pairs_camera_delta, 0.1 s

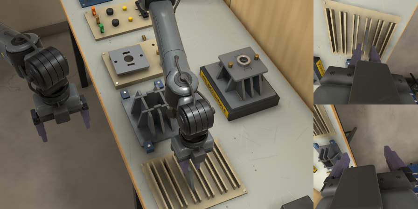R -220 57 1015, 1 63 78, -93 29 -23, 94. L 87 159 1113, 0 63 78, -93 29 -23, 24. Base. Camera 1070, -1 -63 -78

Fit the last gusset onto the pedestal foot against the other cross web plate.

L: position x=+2 y=+6 z=+6 rotation rx=-0.1 ry=+0.0 rz=+0.0 | base forward=+0 left=+0 turn_left=+0.0
